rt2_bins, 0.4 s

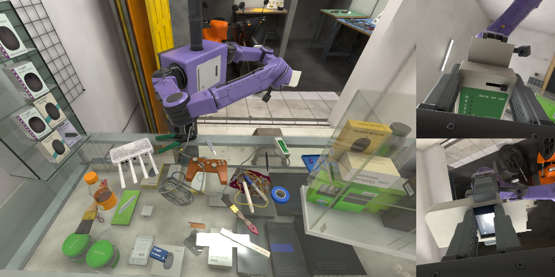R 473 35 1256, -22 86 -46, -97 -24 1, 25. L 463 61 1254, 20 -86 46, 10 -45 -89, 63. Base. Camera 716 -752 1608, -46 58 -67, 79 62 -1

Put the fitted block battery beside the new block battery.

0 131 115 132 128 128 128 255 128 128 128 128 128 128 111 128 128 128
